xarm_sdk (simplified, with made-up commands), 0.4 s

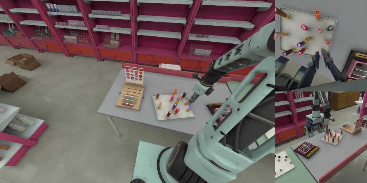R 431 -140 125, 1 -1 -100, 71 -71 1, 16. Base. Camera -5 151 672, 62 14 -77, 22 -98 0
arm.set_servo_cartesian([430.9, -140.0, 124.7, 179.4, 0.2, 45.0])
arm.set_gripper_position(99)
base.move(0.0, 0.0, 0.0)

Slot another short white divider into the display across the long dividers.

arm.set_servo_cartesian([431.4, -37.4, 124.7, 179.9, -0.2, 54.9])
